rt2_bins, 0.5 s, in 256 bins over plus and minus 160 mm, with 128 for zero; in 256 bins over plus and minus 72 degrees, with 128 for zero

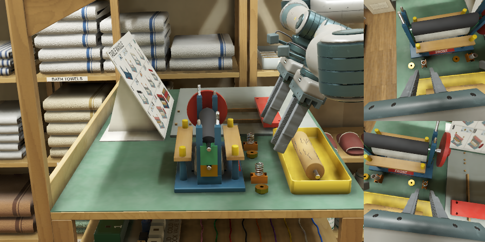R 554 -116 93, 42 3 -90, 6 -100 0, 34. L 540 92 94, 42 3 -91, 7 -100 0, 35. Base. Camera 639 1187 504, 11 -95 -31, -99 -10 -4

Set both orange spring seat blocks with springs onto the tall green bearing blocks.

0 140 128 102 128 128 128 187 140 129 101 128 127 128 185 128 128 128
